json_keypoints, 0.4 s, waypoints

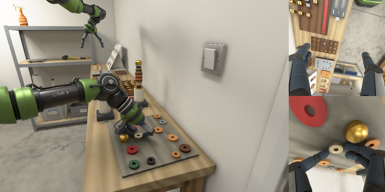R 576 -106 14, 30 23 -93, -60 80 0, 36, tips 0 -27 130, 12 26 131, -12 26 131. L 533 707 297, 0 0 -100, -100 0 0, 126, tips 0 75 145, 12 -74 147, -12 -74 147. Base. Camera 385 -601 383, 37 86 -36, 92 -40 0
{"right": {"points": [540.7, -133.1, 125.0, 593.2, -127.9, 13.7, 559.5, -83.4, 13.9], "thumb": [0.0, -26.7, 129.7], "index": [11.5, 26.3, 130.6], "middle": [-11.5, 26.2, 130.5]}, "left": {"points": [533.3, 707.3, 417.4, 459.9, 707.0, 297.6, 606.0, 707.0, 297.2], "thumb": [0.0, 75.2, 145.4], "index": [11.5, -74.1, 146.5], "middle": [-11.5, -74.1, 146.5]}, "base": [0.0, 0.0, 0.000]}

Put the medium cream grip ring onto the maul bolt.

{"right": {"points": [540.6, -133.1, 125.0, 589.3, -122.8, 13.7, 563.3, -88.5, 13.8], "thumb": [0.0, -18.6, 128.3], "index": [11.5, 19.8, 129.6], "middle": [-11.5, 19.9, 129.7]}, "left": {"points": [533.2, 707.3, 417.2, 459.9, 707.0, 297.4, 606.0, 707.0, 297.1]}, "base": [-0.1, -0.1, 0.000]}
